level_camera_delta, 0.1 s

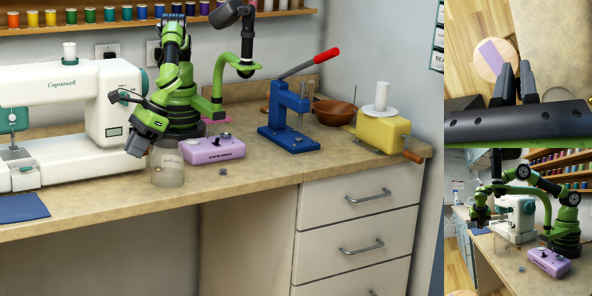R -182 642 1618, -43 88 -21, -43 1 90, 11. Camera 781, 1 36 93, 100 -4 0

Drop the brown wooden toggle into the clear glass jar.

R508493501499477495489
